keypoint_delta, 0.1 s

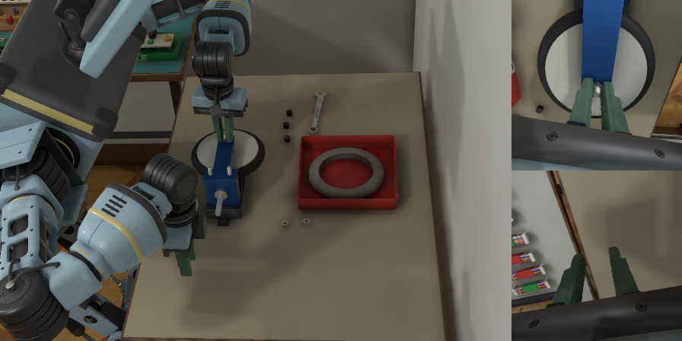R -225 1154 1063, 0 100 0, 10 0 99, 30. L -172 1196 1478, 0 100 0, -97 0 23, 12. Base. Camera 1322, -6 66 75, 100 9 0

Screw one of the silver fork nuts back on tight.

R500500500 L500500502517500505486500494 B500500500
